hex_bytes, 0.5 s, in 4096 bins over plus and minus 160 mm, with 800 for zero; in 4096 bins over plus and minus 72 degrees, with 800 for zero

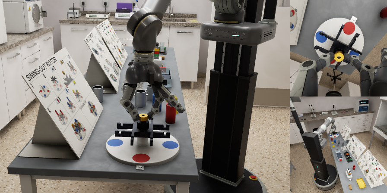R 0 399 949, 0 100 0, 92 0 39, 25, tips 0 -24 175, 30 121 160, 0 24 177, -30 122 160. Base. Camera 519, 1 34 94, 100 -2 0

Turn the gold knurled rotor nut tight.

7FE8097FD7FA802BBCF0980087C7B380076886080075F78380077485C800800800
